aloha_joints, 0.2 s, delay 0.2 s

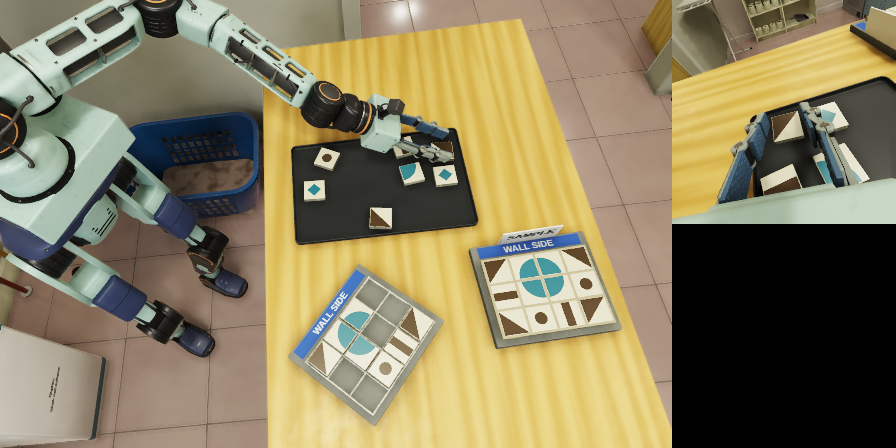R joints -78 91 -68 85 154 31 100, 677 443 44, 76 37 -53, 44 -90 0, 49. Torso joints 418. Base. Camera 794 -154 880, -26 36 -90, 90 43 -9
[-1.358, 1.594, -1.189, 1.481, 2.679, 0.543, 1.747, 0.36, 0.418, 0.000, 0.000, 0.000]

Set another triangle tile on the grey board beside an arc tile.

[-1.356, 1.605, -1.187, 1.474, 2.693, 0.543, 1.743, 0.36, 0.419, 0.000, 0.000, 0.000]
